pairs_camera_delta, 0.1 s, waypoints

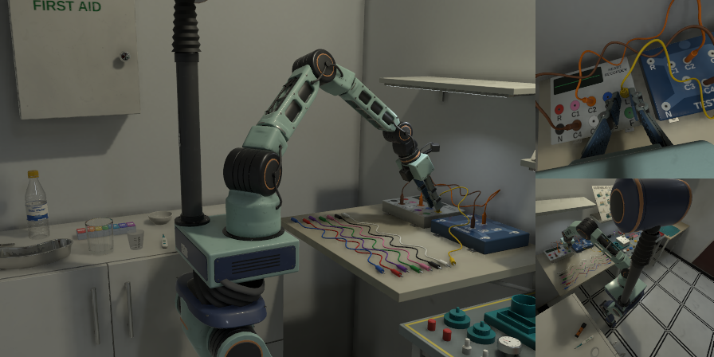R 528 75 1784, 51 76 40, 41 20 -89, 20. Base. Camera 555, 0 -97 -23

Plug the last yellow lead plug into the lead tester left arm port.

position x=-20 y=-41 z=-19 | base forward=+0 left=+0 turn_left=+0.0
